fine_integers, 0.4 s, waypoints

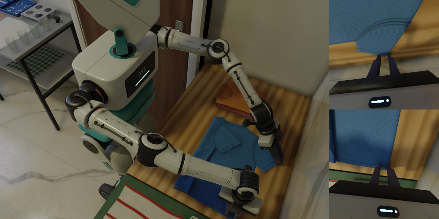R 651 -209 20, 0 0 -100, 100 1 0, 22. L 744 109 23, 55 0 -84, -1 100 -1, 25. Base. Camera 606 -618 1013, -32 56 -77, 87 50 -1
65144,-20947,1981,-22126,-22295,-32,2220,74378,10852,2280,-146,25637,-35,2497,0,0,0

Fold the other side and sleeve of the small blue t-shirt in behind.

65203,-21018,1788,-22137,-22308,-34,2220,74505,10802,2076,-149,25633,-36,2497,12,-1,1
